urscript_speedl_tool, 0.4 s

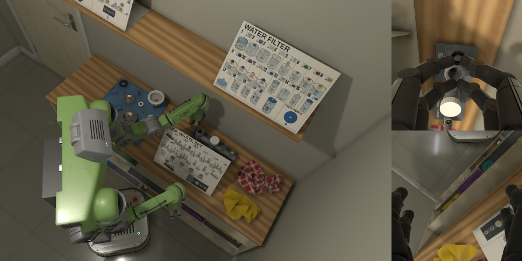R 65 1584 376, 0 100 0, -19 0 98, 126, tips 18 -74 147, 18 74 147, -18 74 147, -18 -74 147. L 189 1610 906, 0 100 0, 47 0 88, 6, tips 19 11 146, 18 -11 145, -18 -6 146, -18 6 146. Base. Camera 1775, 10 88 46, 99 -12 0

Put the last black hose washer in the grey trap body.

speedl(in_tool([-0.001, -0.001, 0.000, 0.00, 0.00, 0.00]), a=5) # right
rq_move(0) # right
set_thumb([0.000, 0.000, 0.000]) # right
set_index([0.000, 0.000, 0.000]) # right
set_middle([0.000, 0.000, 0.000]) # right
set_ring([0.000, 0.000, 0.000]) # right
speedl(in_tool([-0.111, -0.010, 0.039, 0.01, 0.02, 0.13]), a=5) # left
rq_move(255) # left
set_thumb([0.000, 0.000, 0.000]) # left
set_index([0.000, 0.000, 0.000]) # left
set_middle([0.000, 0.000, 0.000]) # left
set_ring([0.000, 0.000, 0.000]) # left
set_base([0.000, 0.000, 0.000])
